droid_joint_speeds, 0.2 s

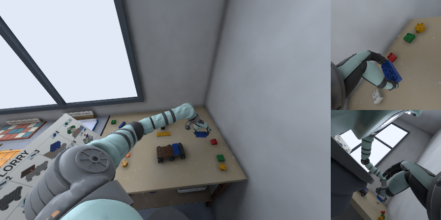R joints -33 33 -11 136 136 -58 -81, 198 -102 156, 29 82 -50, 17 47 87, 35, tips 13 16 104, 18 63 106, 4 64 105. L joints 44 41 -33 79 90 -72 -8, 564 193 70, 1 1 -100, -60 80 0, 59, tips 13 -4 104, 21 -75 105, 6 -76 105. Torso joints 282. Base. Head 40 35. Camera 104 57 622, 58 53 -63, 64 -77 -6

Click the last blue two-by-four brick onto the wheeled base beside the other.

[0.00, 0.00, 0.00, 0.00, 0.00, 0.00, 0.00, 0.57, 0.000, 0.000, 0.000, 0.000, 0.000, 0.000, 0.000, 0.000, 0.000, -0.06, 0.20, 0.06, 0.08, 0.96, -0.59, -1.04, 0.46, 0.000, 0.000, 0.000, 0.000, 0.000, 0.000, 0.000, 0.000, 0.000, 0.000, 0.000, 0.000, 0.00, 0.00, 0.00]
